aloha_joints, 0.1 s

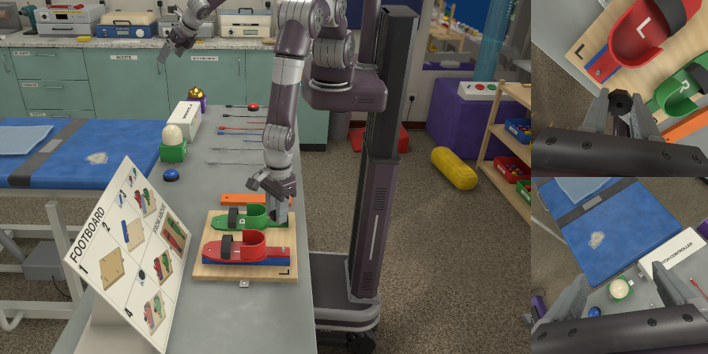R joints -22 23 39 60 -46 37 -105, 624 -58 1193, 59 -22 -78, -35 -94 0, 91. L joints 69 39 41 84 3 17 149, 194 533 935, 1 -3 -100, 66 -75 2, 32. Torso joints 868. Base. Camera 135 1468 1571, 8 -87 -49, -100 -10 0
[1.209, 0.682, 0.707, 1.469, 0.049, 0.303, 2.605, 0.34, -0.389, 0.403, 0.681, 1.045, -0.797, 0.640, -1.826, 0.97, 0.868, 0.000, 0.000, 0.000]

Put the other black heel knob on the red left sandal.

[1.283, 0.761, 0.683, 1.393, -0.002, 0.315, 2.641, 0.24, -0.388, 0.406, 0.679, 1.043, -0.796, 0.640, -1.827, 0.97, 0.868, 0.000, 0.000, 0.000]
